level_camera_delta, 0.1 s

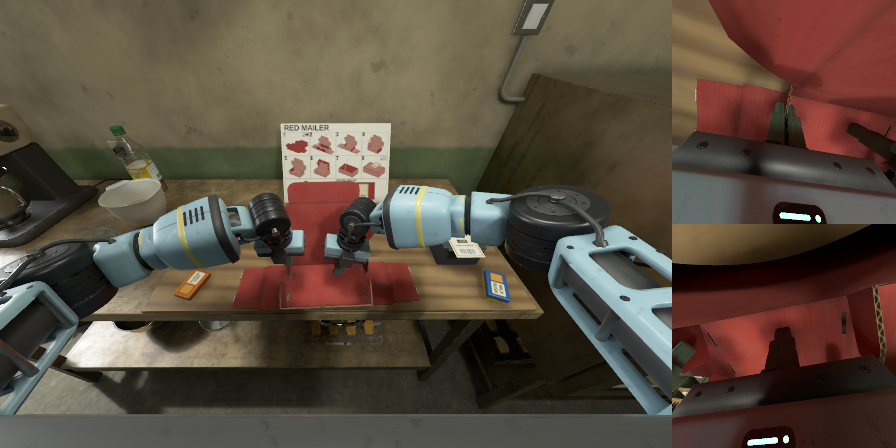R 4 522 382, -23 97 1, 97 23 1, 0. L -133 487 391, -1 97 24, 100 0 4, 2. Base. Head 0 42. Camera 1429, 0 67 74, 100 0 0

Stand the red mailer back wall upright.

R501512500499500499500 L497510496517499502498 B500500500
